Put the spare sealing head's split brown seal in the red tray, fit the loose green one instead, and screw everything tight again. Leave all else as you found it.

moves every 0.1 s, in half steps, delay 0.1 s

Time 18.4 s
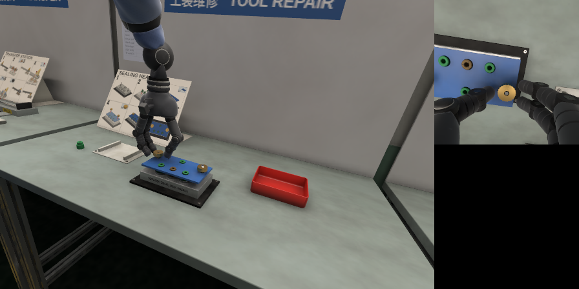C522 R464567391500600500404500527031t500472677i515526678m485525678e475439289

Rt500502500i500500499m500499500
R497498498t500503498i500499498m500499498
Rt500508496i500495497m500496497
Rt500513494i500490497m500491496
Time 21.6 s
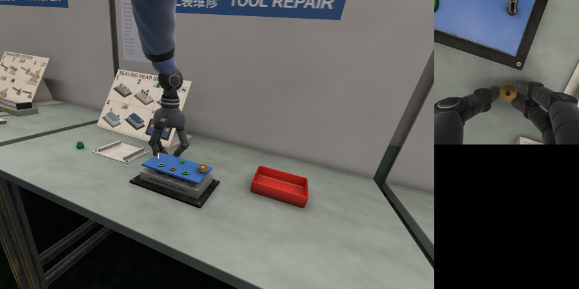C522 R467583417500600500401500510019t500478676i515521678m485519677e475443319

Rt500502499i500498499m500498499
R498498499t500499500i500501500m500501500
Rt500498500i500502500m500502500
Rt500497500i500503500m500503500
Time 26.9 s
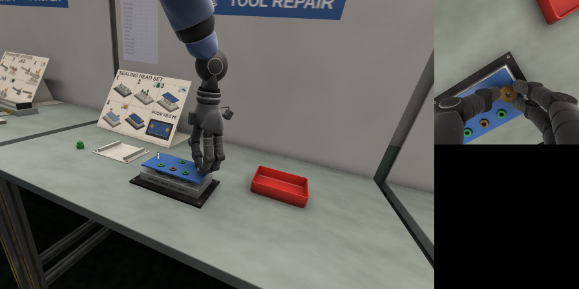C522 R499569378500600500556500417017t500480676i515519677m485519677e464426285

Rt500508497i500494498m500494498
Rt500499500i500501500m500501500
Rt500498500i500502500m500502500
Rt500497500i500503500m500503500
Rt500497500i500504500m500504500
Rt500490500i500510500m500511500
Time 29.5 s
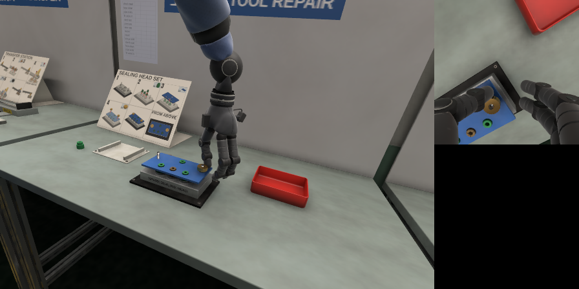C522 R506569376500600499556500417045t500465677i515532678m485532678e468432282

R461496460t500497500
R473498448t500503500
R492498451t500508499
R510498460t500511498
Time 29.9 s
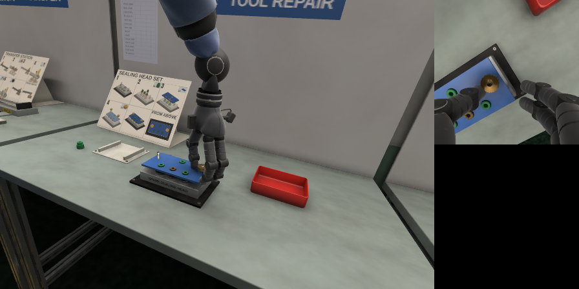C522 R499568368500600500556500417055t500454678i515532678m485532678e466431274

R526498481t500513498
R537496501t500512498
R538496526
R531498545
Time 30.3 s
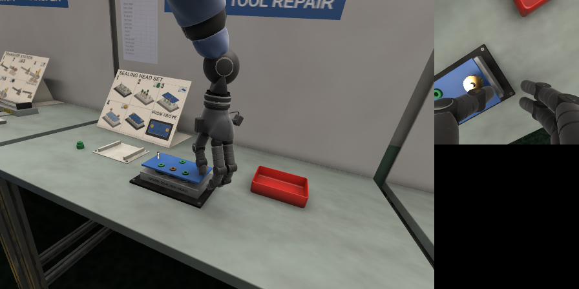C522 R505568365500600500557500418039t500471676i515532678m485532678e466431272

R512498549t500495501
R494498545t500492502
R475496529t500489503
R463494508t500489503
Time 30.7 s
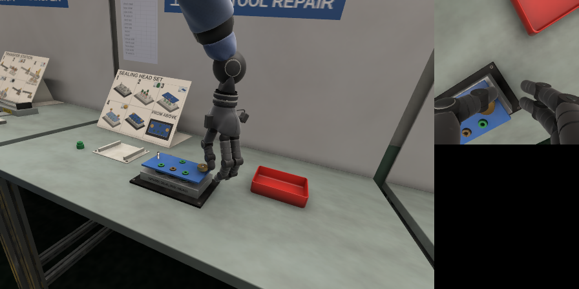C522 R508569375500600500556500417037t500472675i515532678m485532678e469432281

R456494483t500491502
R456496461t500496500
R467498450t500503499
R485498447t500508499
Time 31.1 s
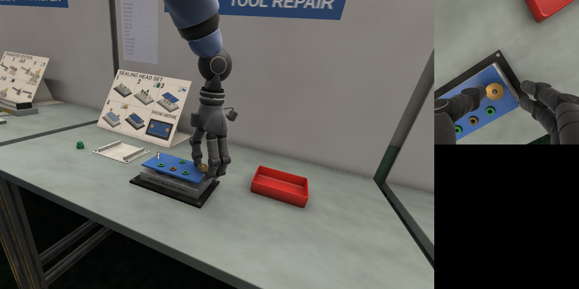C522 R500568371500600500556500417054t500456678i515532678m485532678e467431277

R509498459t500511498
R525498473t500512498
R536498498t500510498
R536496522
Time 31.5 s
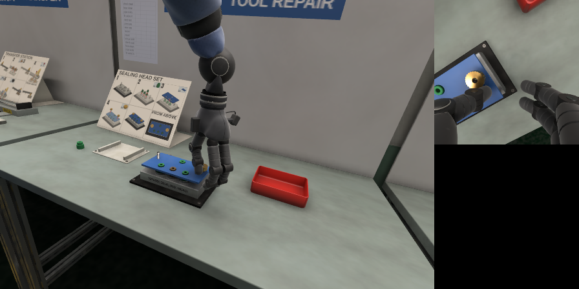C522 R503568364500600500556500417044t500466676i515532678m485532678e466431270

R527496540
R515496549t500496502
R498498546t500492503
R479498534t500489503
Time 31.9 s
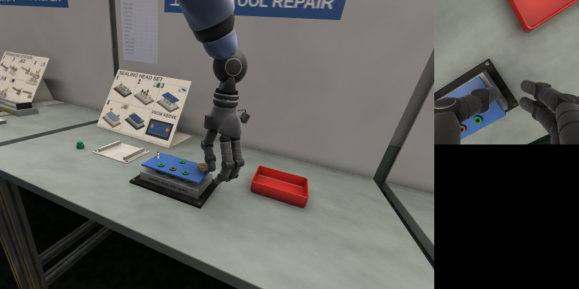C522 R509568372500600500556500417034t500476674i515532678m485532678e468432278

R465496512t500489503
R455496489t500490502
R455496466
R464496450
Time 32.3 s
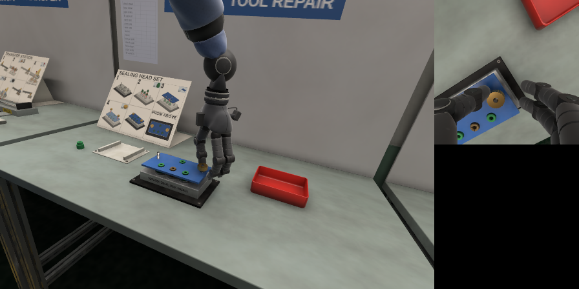C522 R503568374500600500556500417051t500459678i515532678m485532678e468432280

R484498446t500507499
R505498454t500510499
R522498471t500512498
R535498493t500511498
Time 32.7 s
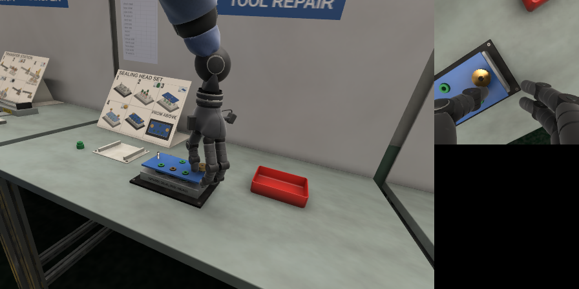C522 R501568364500600500556500417049t500461678i515532678m485532678e466431271

R535496519t500508498
R531496537
R519498546t500497501
R502498548t500493502
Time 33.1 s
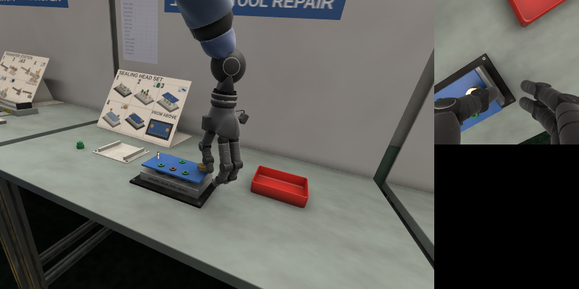C522 R508568369500600500556500417034t500476674i515532678m485532678e467432275

R483496536t500490503
R466496517t500489503
R457496493t500490502
R453496469t500492501
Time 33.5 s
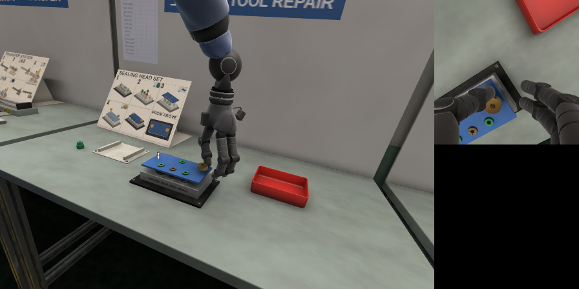C522 R506568376500600500556500417044t500466677i515532678m485532678e469432281

R463496452t500499500
R479498445t500505499
R500500453t500509499
R520500467t500511499
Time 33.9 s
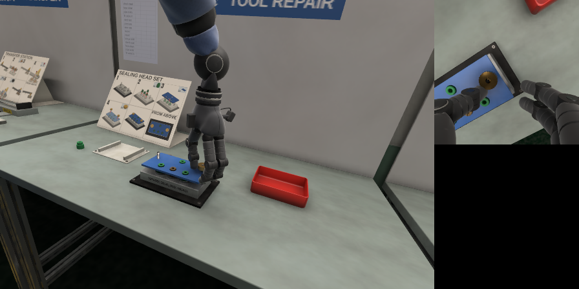C522 R499568366500600500556500417051t500458678i515532678m485532678e466431272

R531498491t500508499
R535496512t500506499
R531496533
R521496546500500500500t500497501
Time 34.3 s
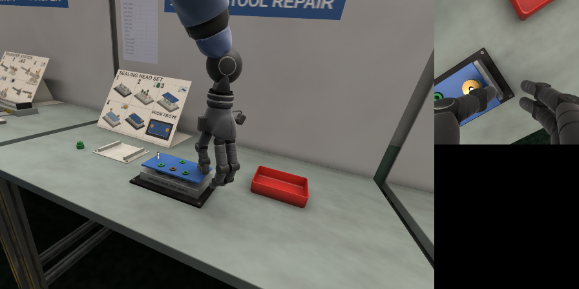C522 R507568366500600500556500417037t500473675i515532678m485532678e467432272

R504498547t500493502
R485498540t500491502
R467496520t500489502
R458496503t500492501
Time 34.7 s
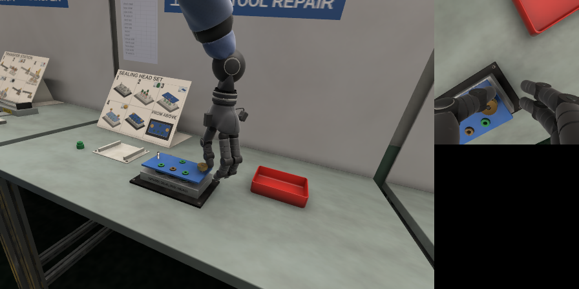C522 R507568375499600500556500417041t500469676i515532678m485532678e469433280

R455496501
R460494508
R474496508t500502500
Rt500503500
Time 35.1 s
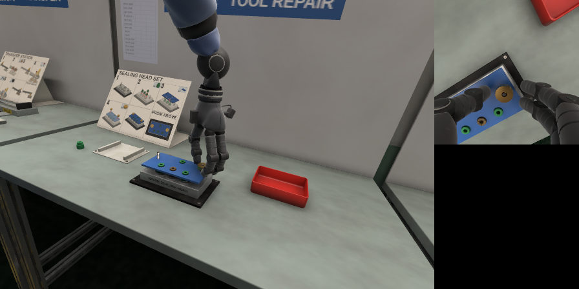C522 R499567377500600500556500417047t500463677i515532678m485532678e468432280

Rt500503500
hold
Rt500505500i500496500m500497501
R496496500t500513500i500488500m500489501
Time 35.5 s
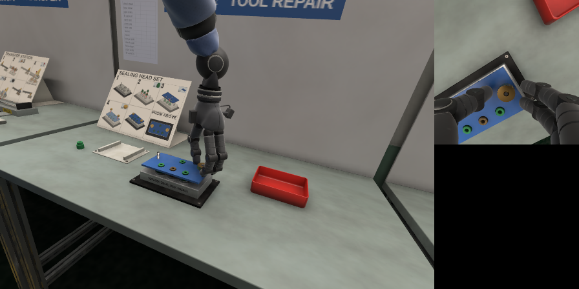C522 R499567377500600500556500417044t500466677i515532678m485532678e468432280

Rt500513500i500488500
Rt500513500i500488500m500487500
R498496499t500502499i500500499m500499499
Rt500505497i500499498m500498498
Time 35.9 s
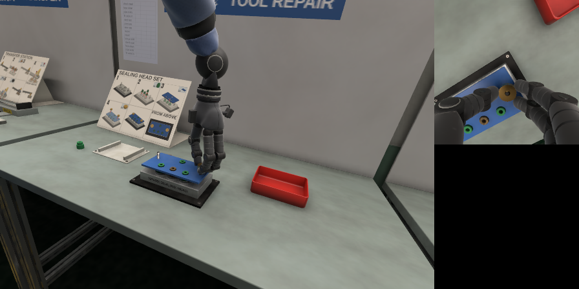C522 R499567377500600500556500417022t500477678i515522679m485521679e468432280

Rt500510495i500494497m500496497
Rt500515494i500490497m500492497
R497496498500496500500
R498496496500476500500i500490497m500493498
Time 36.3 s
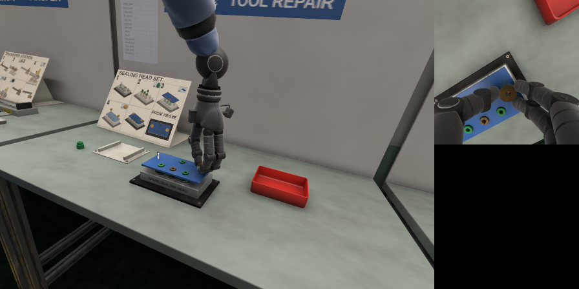C522 R499567377500600500557500418020t500478676i515521677m485519677e468432280

R498494496500454500500m500493498
R498492496501446498500
R498492499501446498500
R498494499500466500500
